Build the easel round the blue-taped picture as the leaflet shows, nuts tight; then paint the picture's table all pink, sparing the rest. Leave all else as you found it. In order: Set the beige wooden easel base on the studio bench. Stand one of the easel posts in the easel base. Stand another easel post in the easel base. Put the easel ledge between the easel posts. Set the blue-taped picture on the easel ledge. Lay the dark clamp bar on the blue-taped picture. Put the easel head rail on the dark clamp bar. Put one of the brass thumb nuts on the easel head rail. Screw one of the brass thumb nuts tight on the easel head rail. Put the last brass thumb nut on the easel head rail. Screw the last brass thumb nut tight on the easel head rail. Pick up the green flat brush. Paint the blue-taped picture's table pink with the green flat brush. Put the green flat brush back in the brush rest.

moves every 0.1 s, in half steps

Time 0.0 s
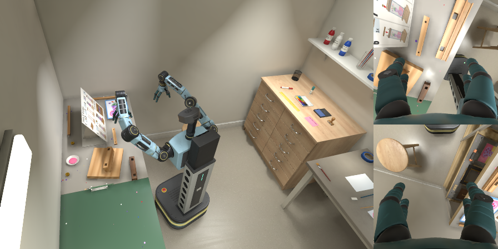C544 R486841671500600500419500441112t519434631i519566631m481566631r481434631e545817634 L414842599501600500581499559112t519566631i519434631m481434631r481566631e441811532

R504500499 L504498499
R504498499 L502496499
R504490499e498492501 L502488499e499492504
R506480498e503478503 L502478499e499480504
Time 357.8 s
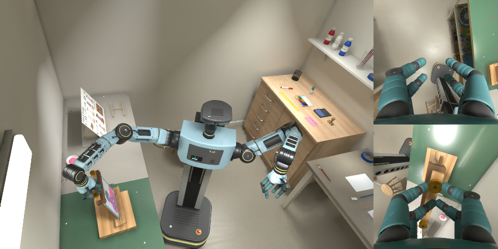C544 R414793413521596516419526448020t519481631i519517631m481506627r481494627e443743470 L631759405495595470401491489036t519526631i519474631m481474631r481526631e671729486

R519494506529608512500
R520494504528608510500
R520494502526608510500
R519494500526608510500
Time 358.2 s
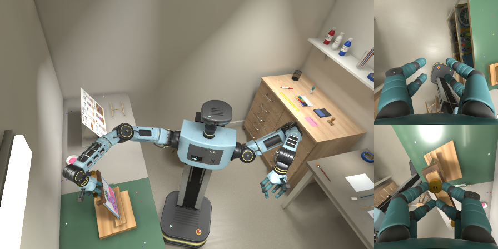C544 R417792413526595517404524515020t519481631i519517631m481506627r481494627e444741469 L631759405495595470401491489036t519526631i519474631m481474631r481526631e671729485

R518494496528608510500
R516496493528608510500
R514496491528608510500e503500497
R513498489526604510500e500502500
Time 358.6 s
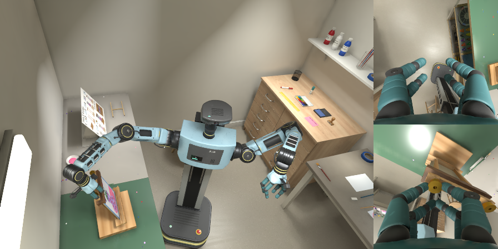C544 R420792412531594515434510575020t519481631i519517631m481506627r481494627e445740468 L631759405495595470401491489036t519526631i519474631m481474631r481526631e671729485

R509498489524596509500e500502500
R506498492517566507500
hold
hold
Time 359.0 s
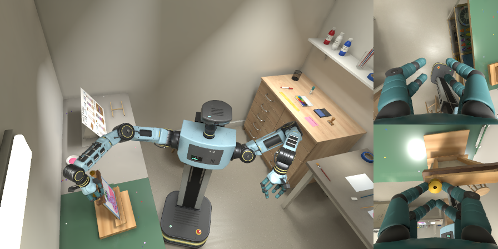C544 R421792410533594511473498596020t519481631i519517631m481506627r481494627e445740468 L631759405495595470401491489036t519526631i519474631m481474631r481526631e671729485

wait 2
Rt500506498i500491497m500497498r500503498
Rt500501500i500501500m500499500r500499500
Rt500498500i500502500m500502500r500498500
Rt500496500i500504500m500504500r500496500
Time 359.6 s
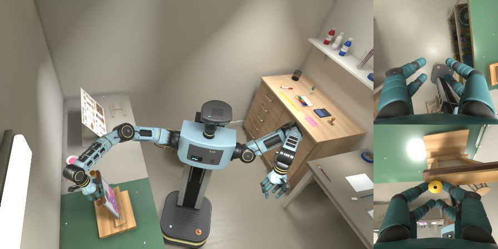C544 R421792410533594511473498596023t519480631i519519631m481507628r481492628e445740468 L631759405495595470401491489036t519526631i519474631m481474631r481526631e671729485

Rt500492500i500506500m500513502r500488502
Ri500507500m500515503r500486503
Rt500498500i500504500m500514503r500487503
Rr500491502
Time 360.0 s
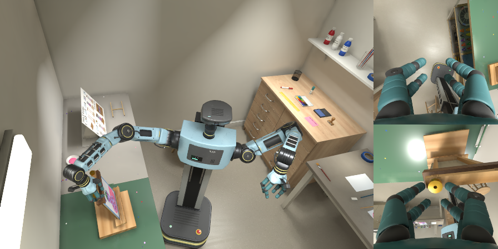C544 R421792410533594511473498596036t519473631i519525631m481520630r481480630e445740468 L631759405495595470401491489036t519526631i519474631m481474631r481526631e671729486

R500498506493476498500m500505501
R497498511483432493500
R495500516474392490500m500502500
R489500518468372487500r500499500
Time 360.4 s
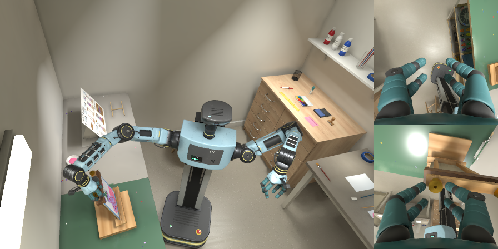C544 R421792411531594514443507582035t519474631i519526631m481524631r481475631e444741469 L632759405495595470401491489036t519526631i519474631m481474631r481526631e671729486

R486502515467368488500
R483502512464368486500
R484504507464368486500
R482504504465366488500
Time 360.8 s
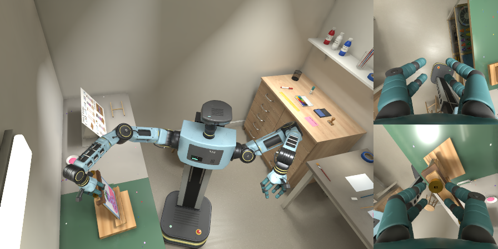C544 R417792413526595517404524511035t519474631i519526631m481525631r481475631e442743470 L631759405495595470401491489036t519526631i519474631m481474631r481526631e671729486

R483504499467366488500
R484504495467366488500
R486504490467368488500
R489504487465368488500
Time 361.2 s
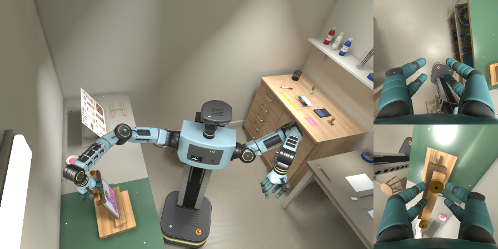C544 R414793412519597516431525432035t519474631i519526631m481525631r481475631e441745470 L631759405495595470401491489036t519526631i519474631m481474631r481526631e671729485

R493502485465368488500
R497502484467366488500
R501502483467366488500
R505500482467366488500
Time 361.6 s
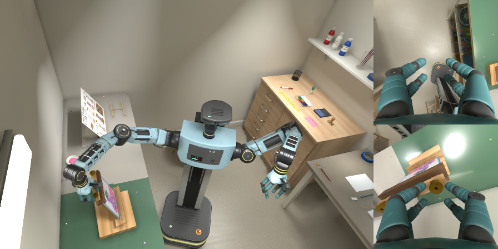C544 R413794409517598509506508401035t519474631i519526631m481525631r481475631e440747471 L631759405495595470401491489036t519526631i519474631m481474631r481526631e671729486

R507498483464368486500
R511498484464368486500
R515496489465368488500
R518496492465366488500
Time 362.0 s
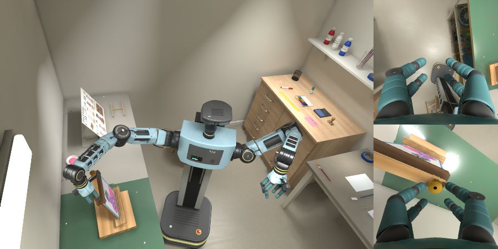C544 R414794405520598503577486437035t519474631i519526631m481525631r481475631e439749471 L631759405495595470401491489036t519526631i519474631m481474631r481526631e671729486

R520494496467366488500
R521494500467366488500
R522494503467368488500e501498497
R521494508465368488500e500494500
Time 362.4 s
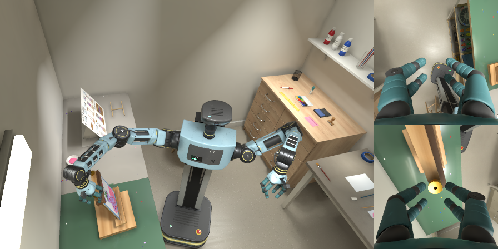C544 R418793405526596502595474518035t519474631i519526631m481525631r481475631e439750471 L631759405495595470401491489036t519526631i519474631m481474631r481526631e671729486

R518492509471392488500
R511494507483436493500
R505496503493474498500
hold
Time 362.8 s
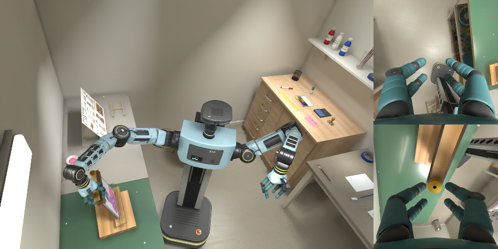C544 R420792405530595503573475563035t519474631i519526631m481525631r481475631e439749471 L631759405495595470401491489036t519526631i519474631m481474631r481526631e671729486

R501500502
hold
Rt500511500i500489500m500489500r500511500
R501498502t500503500i500495499m500495499r500505499
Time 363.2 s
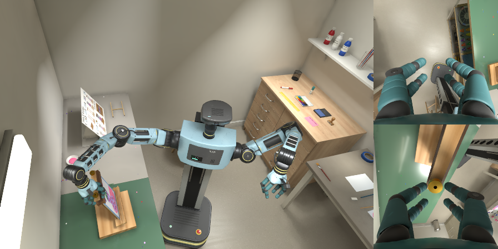C544 R420793405530595503573475563026t519479631i519522631m481521631r481479631e439750471 L631759405495595470401491489036t519526631i519474631m481474631r481526631e671729486

Rt500503500i500496500m500497500r500504500
Rt500499500m500495500r500505500
Rm500496500r500504500
Rr500504500
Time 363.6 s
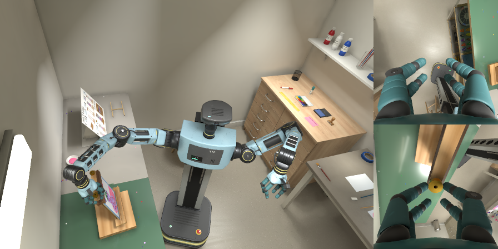C544 R420792405530595503573475563026t519479631i519521631m481517631r481484631e439749471 L631759405495595470401491489036t519526631i519474631m481474631r481526631e671729486

R500500500504510501500t500503499i500495499m500497499r500503499
R497500499507528502500t500508498i500488496m500491497r500509497
R495502497514554504500t500512496i500482493m500485494r500515494
R491502497520580508500t500511496i500481493m500486494r500514494
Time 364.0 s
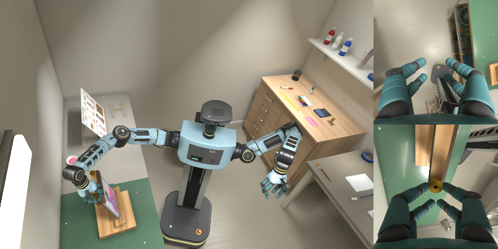C544 R419793405529596502585473545020t519482630i519518631m481507627r481493628e440749470 L631759405495595470401491489036t519526631i519474631m481474631r481526631e671729485

R487502498525598511500t500512496i500481493m500490495r500511495
R485502501526606510500m500493497r500507497
R486502502528608510500
R487502504528608510500
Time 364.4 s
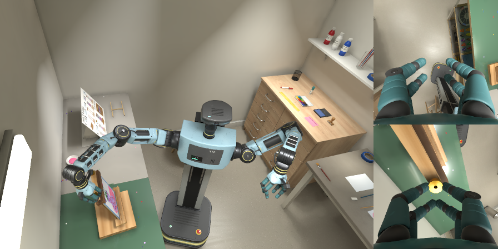C544 R416794404524597501595477479020t519482630i519518631m481506627r481494627e440748470 L631759405495595470401491489036t519526631i519474631m481474631r481526631e671729486

R503498503498496501500
hold
R509496501
R503498501497490499500
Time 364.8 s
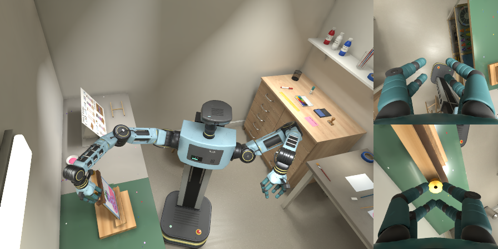C544 R416794404524597501597476489020t519482630i519518631m481506627r481494627e440748471 L631759405495595470401491489036t519526631i519474631m481474631r481526631e671729486

hold
hold
R501500504504514501500
R497500503509532503500
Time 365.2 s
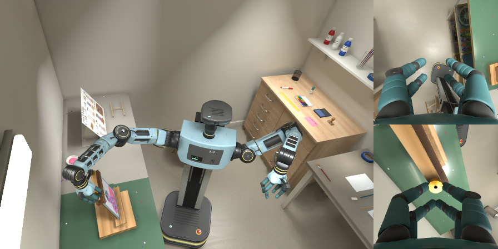C544 R416794404524597501596476485020t519482630i519518631m481506627r481494627e440748470 L631759405495595470401491489036t519526631i519474631m481474631r481526631e671729486

R494500506515560506500
R490500508522584510500
R489500510525600511500
R489500512527606512500
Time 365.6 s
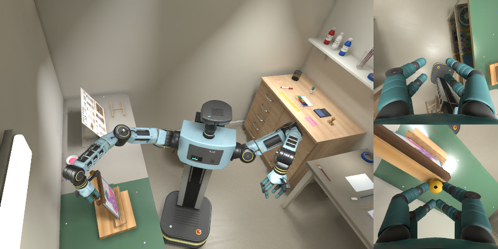C544 R414794405520598503576486437020t519482630i519518631m481506627r481494627e440747470 L631759405495595470401491489036t519526631i519474631m481474631r481526631e671729486

R492500515526608510500
R495498516528608510500
R497498518528608510500
R499498517529608512500
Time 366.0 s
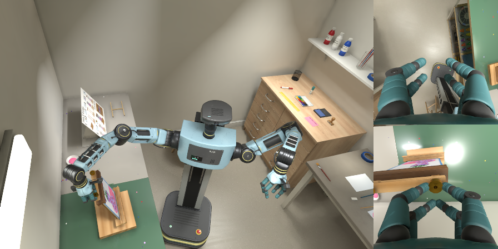C544 R413794408517598508521504402020t519482630i519518631m481506627r481494627e441745470 L631759405495595470401491489036t519526631i519474631m481474631r481526631e671729485

R504496518529608512500
R506496517529608512500
R507494516527608512500
R511494515527608512500
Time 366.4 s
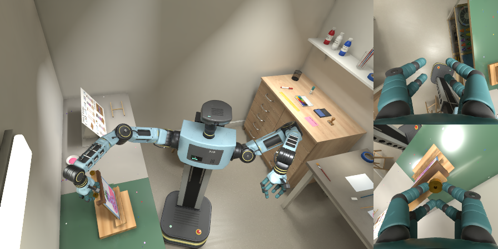C544 R413794411517598514455520413020t519482630i519518631m481506627r481494627e442744469 L631759405495595470401491489036t519526631i519474631m481474631r481526631e671729485

R513494515527608512500
R514494512528610510500e511486490
R516494510528610510500
R517494507528608510500
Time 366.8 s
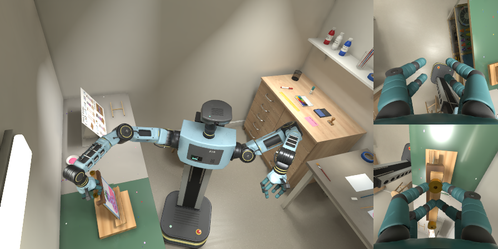C544 R415793413522596518410527465020t518482630i519518631m481506627r481494627e444742468 L631759405495595470401491489036t519526631i519474631m481474631r481526631e671729485

R518494503529608512500
R519494500529608512500
R518494498527608512500
R518494496527608512500
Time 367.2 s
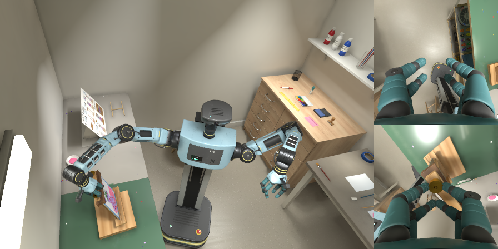C544 R418792413527594518408520533020t518482630i519518631m481506627r481494627e445740467 L631759405495595470401491489036t519526631i519474631m481474631r481526631e671729485

R516496493527608512500
R514496491528608510500e501504496
R511496488526608510500e496510499
R508498487526608510500
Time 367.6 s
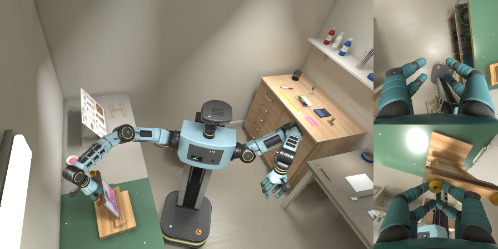C544 R421792411532594514448505585020t518482630i519518631m481506627r481494627e445740467 L632759405495595470401491489036t519526631i519474631m481474631r481526631e671729485

R505498490524590509500
R504498492517566507500
R503498497509538503500
R502498499
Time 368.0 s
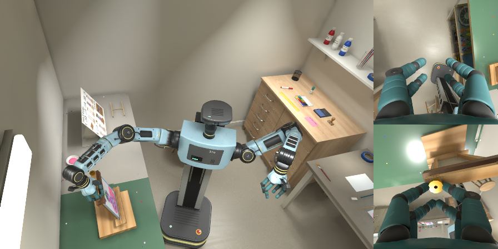C544 R421792409534594511484494599020t518482630i519518631m481506627r481494627e445740467 L632759405495595470401491489036t519526631i519474631m481474631r481526631e671729485

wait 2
Rt500510497i499483493m500494497r500506497
Rt500504499i500492498m500497499r500503499
Rt500499500i500501500m500501500r500499500
Rt500498500i500503500m500503500r500497500
Rt500496500i500504500m500504500r500496500
Rt500492500i500507500m500512502r500487502
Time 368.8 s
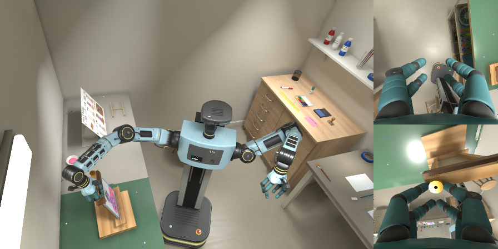C544 R421792409534593511485494599025t518480631i519521631m481509627r481492628e445740467 L631759405495595470401491489036t519526631i519474631m481474631r481526631e671729485

Rt500494500m500514503r500486503
Rt500497500i500503500m500513503r500487503
R501500504500498500500m500509502r500491502
R499500509491466499500
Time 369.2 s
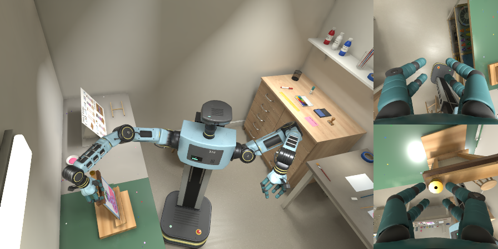C544 R421792409534593511484494599036t518474631i519526631m481522630r481478631e445740467 L631759405495595470401491489036t519526631i519474631m481474631r481526631e671729486

R497498516477420495500
R494498519468384492500
R490498520465368488500m500501500r500499500
R487502517467366488500
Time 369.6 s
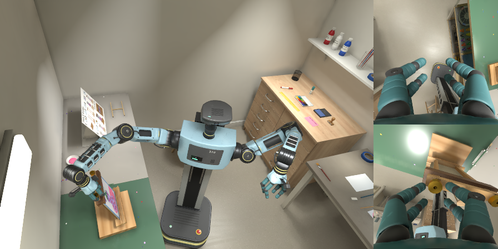C544 R420792411530594515432510572036t518474631i519526631m481525631r481475631e444741469 L631759405495595470401491489036t519526631i519474631m481474631r481526631e671729486

R483502514467364488500
R482504508466364486500
R482504504466362486500
R483504499467362488500
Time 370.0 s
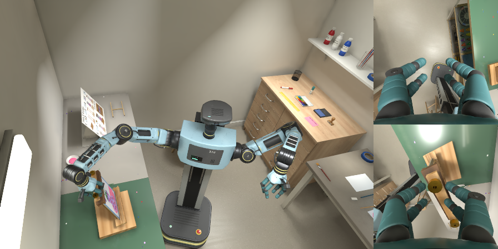C544 R416793413524595518403525494036t518474631i519526631m481525631r481475631e442744469 L631759405495595470401491489036t519526631i519474631m481474631r481526631e671729485

R484504495467364488500
R484504490464364486500
R487504487466364486500
R491504486466364486500
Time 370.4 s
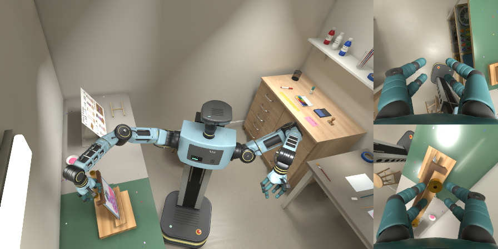C544 R413794411518597514445522420036t518474631i519526631m481525631r481475631e441746470 L631759405495595470401491489036t519526631i519474631m481474631r481526631e671729486

R494502483465364488500
R500500481464364486500
R505500482465362488500
R510498484467362488500
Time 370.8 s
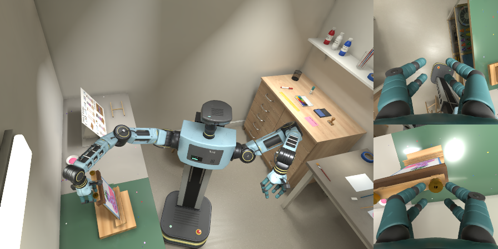C544 R412794407517598507526503403036t518474631i519526631m481525631r481475631e440748470 L631759405495595470401491489036t519526631i519474631m481474631r481526631e671729486

R512498486465364488500
R517496488466364486500
R520496491466364486500
R522494495466364486500
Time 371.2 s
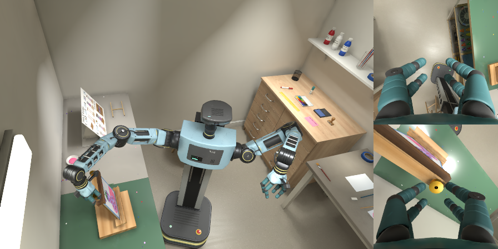C544 R415794405521598502589482457036t518474631i519526631m481525631r481475631e440749470 L631759405495595470401491489036t519526631i519474631m481474631r481526631e671729486

R521494500464364486500
R520494504464364486500e502496499
R521494508465364488500
R517494507474396490500
